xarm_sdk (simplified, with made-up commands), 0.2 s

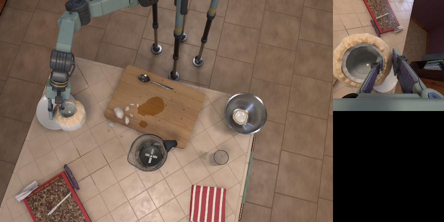R 851 384 255, 57 35 -74, 80 -43 41, 20. Camera 601 824 1335, -12 -20 -97, -86 51 0
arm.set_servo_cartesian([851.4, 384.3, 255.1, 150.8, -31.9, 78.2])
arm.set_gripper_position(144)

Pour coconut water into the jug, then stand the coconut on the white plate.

arm.set_servo_cartesian([874.5, 344.9, 226.1, 154.6, -29.7, 72.2])
arm.set_gripper_position(75)
